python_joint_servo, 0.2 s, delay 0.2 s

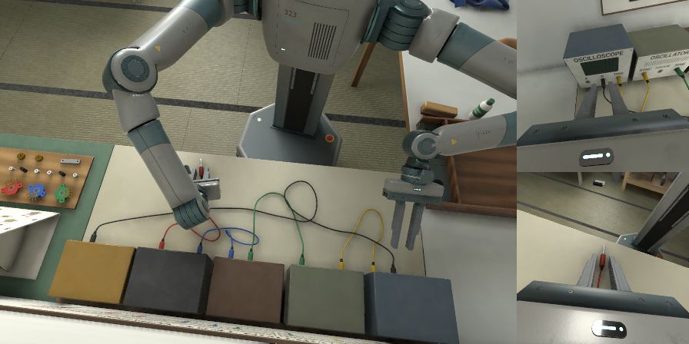R joints 100 17 -130 76 129 -100 22, 531 -212 21, -66 -29 -69, -41 91 0, 28. L joints 103 72 -118 139 23 -73 -85, 597 391 111, 80 16 -57, 19 -98 0, 28. Torso joints 631. Camera 865 76 925, -39 -12 -91, -30 95 1
right.servo_j([1.738, 0.293, -2.267, 1.323, 2.256, -1.742, 0.378])
right.gripper.move(0.028)
left.servo_j([1.795, 1.253, -2.067, 2.427, 0.397, -1.274, -1.487])
left.gripper.move(0.028)
torso.move(0.631)

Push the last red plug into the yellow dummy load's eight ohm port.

right.servo_j([1.736, 0.294, -2.269, 1.327, 2.252, -1.731, 0.379])
